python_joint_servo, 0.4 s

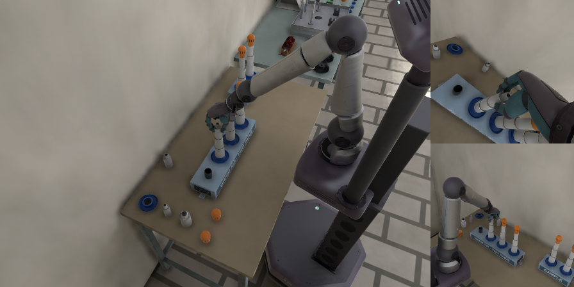R joints -15 14 7 119 -10 10 10, 481 181 998, 0 1 -100, 94 35 1, 19, tips 15 27 124, 24 61 125, 7 62 125, -10 43 55, -22 42 50. Torso joints 687. Base. Camera -74 784 1884, 44 -47 -77, -77 -64 -6
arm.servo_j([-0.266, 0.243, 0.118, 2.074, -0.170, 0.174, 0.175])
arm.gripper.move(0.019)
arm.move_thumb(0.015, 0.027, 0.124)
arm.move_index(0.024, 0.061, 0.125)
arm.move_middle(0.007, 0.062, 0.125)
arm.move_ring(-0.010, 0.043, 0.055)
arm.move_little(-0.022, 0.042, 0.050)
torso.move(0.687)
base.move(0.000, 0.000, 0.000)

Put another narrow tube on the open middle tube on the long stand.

arm.servo_j([-0.254, 0.231, 0.129, 2.069, -0.162, 0.192, 0.167])
arm.gripper.move(0.021)
arm.move_thumb(0.015, 0.025, 0.124)
arm.move_index(0.024, 0.063, 0.125)
arm.move_middle(0.006, 0.064, 0.125)
arm.move_little(-0.021, 0.041, 0.051)
